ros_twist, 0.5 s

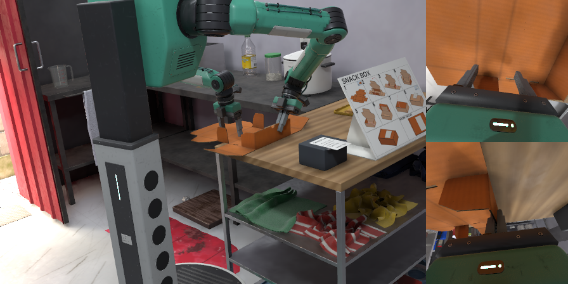R 475 -210 47, -56 10 -82, -17 -98 0, 3. L 393 -42 42, 11 -3 -99, -18 -98 1, 84. Base. Camera -1125 -1146 629, 74 59 -32, 59 -80 -10

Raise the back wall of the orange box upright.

right_twist: {linear: {x: -0.001, y: 0.000, z: 0.000}, angular: {x: 0.00, y: 0.00, z: 0.00}}
right_gripper: {position: 0.001}
left_twist: {linear: {x: -0.061, y: 0.031, z: 0.011}, angular: {x: 0.00, y: 0.02, z: 0.00}}
left_gripper: {position: 0.084}
cmd_vel: {linear: {x: 0.000, y: 0.000}, angular: {z: 0.000}}
